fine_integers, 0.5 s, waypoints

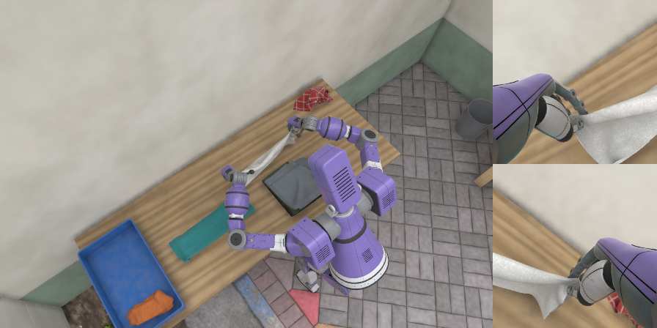R 621 -222 153, 1 0 -100, 100 1 1, 0, tips 16 43 122, 23 58 126, 3 56 125, -13 50 122. L 610 216 149, -1 0 -100, -100 1 1, 0, tips 19 -45 121, 32 -57 125, 4 -56 124, -13 -53 122. Base. Camera -118 572 1983, 36 -23 -90, -61 -79 -5
62062,-22249,15284,22012,22339,33,0,1573,4343,12232,2259,5828,12629,308,5560,12518,-1290,4978,12178,60969,21601,14866,22078,-22288,-90,0,1897,-4518,12124,3154,-5749,12480,409,-5559,12389,-1250,-5277,12166,0,0,0

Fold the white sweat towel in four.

60295,-22286,18665,22036,22368,-10,0,2038,7625,10321,1939,3359,11448,450,4534,11985,-1289,5128,12176,59617,21737,18242,22045,-22279,-126,9,2010,-7463,10421,1973,-3728,11595,509,-4559,11989,-1252,-5316,12167,3,5,0
